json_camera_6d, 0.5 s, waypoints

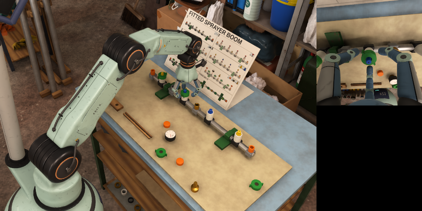R 115 -58 1485, -1 70 71, 10 71 -70, 54, tips 0 -36 147, 32 15 146, -29 18 146. Base. Camera 1104, 0 -70 -71
{"arm": {"position": [0.115, -0.058, 1.485], "rotation": [0.995, -0.068, 0.076, 0.102, 0.707, -0.699], "gripper": 0.054, "thumb": [0.000, -0.036, 0.147], "index": [0.032, 0.015, 0.146], "middle": [-0.029, 0.018, 0.146]}, "base": [0.000, 0.000, 0.000]}

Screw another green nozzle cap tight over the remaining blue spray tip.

{"arm": {"position": [0.111, -0.069, 1.462], "rotation": [0.995, -0.068, 0.076, 0.102, 0.707, -0.700], "gripper": 0.055, "thumb": [0.000, -0.036, 0.147], "index": [0.032, 0.016, 0.146], "middle": [-0.030, 0.018, 0.146]}, "base": [0.000, 0.000, 0.000]}
